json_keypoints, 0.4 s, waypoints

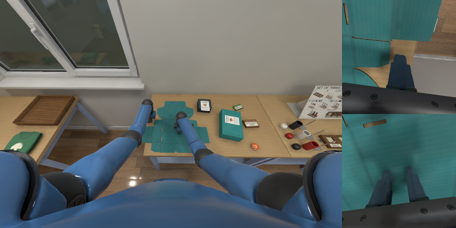R 534 -69 15, 1 0 -100, -100 1 0, 29. L 619 174 46, 0 3 -100, 8 100 3, 0. Base. Head 0 55. Camera 99 1 890, 57 0 -82, 0 -100 0
{"right": {"points": [533.2, -69.0, 134.8, 558.5, -68.8, 15.0, 509.2, -68.4, 14.7]}, "left": {"points": [618.5, 170.5, 166.1, 619.4, 184.2, 46.4, 617.8, 164.2, 45.8]}, "base": [0.0, 0.0, 0.000], "head": [0.001, 0.961]}

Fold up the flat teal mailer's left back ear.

{"right": {"points": [530.3, -70.8, 123.7, 555.0, -70.6, 3.6, 505.3, -70.3, 3.7]}, "left": {"points": [621.8, 168.1, 152.7, 622.4, 181.8, 33.1, 620.8, 161.9, 32.5]}}
